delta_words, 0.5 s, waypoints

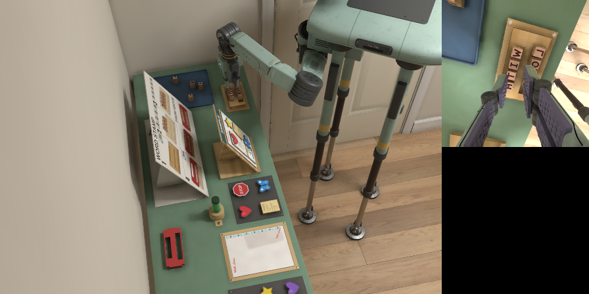R -30 1425 1449, 0 100 0, 91 0 42, 21. Base. Camera 2316, -4 79 62, 100 5 0

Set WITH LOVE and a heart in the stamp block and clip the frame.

R left 99 up 5 away 43 ccw 45 B500500500
